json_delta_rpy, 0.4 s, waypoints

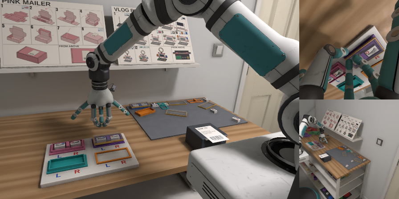R 598 342 81, 4 -1 -100, -99 12 -4, 16, tips 0 -15 145, 111 -36 131, 9 13 146, -10 13 146, -111 -36 130. Base. Camera -149 446 453, 87 -36 -34, -37 -93 4

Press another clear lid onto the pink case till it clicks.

{"arm": {"position": {"x": 35.3, "y": -107.4, "z": 0.4}, "rotation": {"roll": -0.7, "pitch": -2.0, "yaw": -4.1}, "grip": 0.11, "thumb": {"thumb_x": 0.0, "thumb_y": -1.7, "thumb_z": 1.3}, "index": {"index_x": 1.5, "index_y": -0.2, "index_z": -1.6}, "middle": {"middle_x": 0.4, "middle_y": 1.5, "middle_z": 0.5}, "ring": {"ring_x": -0.1, "ring_y": 0.4, "ring_z": 1.3}, "little": {"little_x": -1.4, "little_y": -1.0, "little_z": -1.4}}, "base": {"forward": -0.1, "left": 0.1, "turn_left": 0.0}}
